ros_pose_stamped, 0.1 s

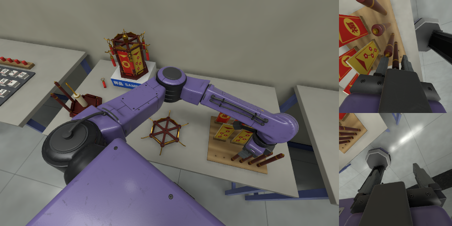R 331 -420 354, 0 0 -100, 0 -100 0, 94. L 436 -94 145, 0 0 -100, -99 11 0, 37. Base. Head 37 57. Camera 106 42 710, 43 33 -84, 61 -80 0
right_pose: {position: {x: 0.3305, y: -0.4197, z: 0.3537}, orientation: {x: -1.000, y: -0.001, z: -0.001, w: 0.000}}
right_gripper: {position: 0.0940}
left_pose: {position: {x: 0.4360, y: -0.0942, z: 0.1451}, orientation: {x: 0.667, y: -0.745, z: 0.001, w: 0.000}}
left_gripper: {position: 0.0370}
base: {forward: 0.0000, left: 0.0000, turn_left: 0.000}
head: {pan: 0.651, tilt: 1.001}

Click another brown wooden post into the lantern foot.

right_pose: {position: {x: 0.3304, y: -0.4197, z: 0.3537}, orientation: {x: -1.000, y: -0.001, z: -0.001, w: 0.000}}
left_pose: {position: {x: 0.4361, y: -0.0944, z: 0.1439}, orientation: {x: 0.667, y: -0.745, z: 0.001, w: 0.000}}
left_gripper: {position: 0.0000}
